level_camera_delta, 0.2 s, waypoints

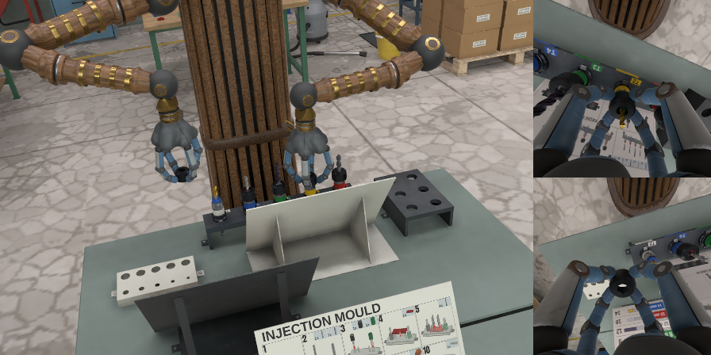R -331 801 1349, 0 100 0, 69 0 -72, 41, tips 0 -29 178, 30 0 178, 0 32 178, -31 0 178. L 47 902 1421, 0 100 0, 19 0 98, 41, tips 0 31 178, 30 0 178, -1 -30 177, -30 1 178. Base. Camera 1884, -5 53 85, 100 10 0

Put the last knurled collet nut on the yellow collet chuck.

R543510500500483499485t500512494i482501491m500482491r518501492 L500503500500553500485t500488495i480501491m501515493r519500491 B500500500
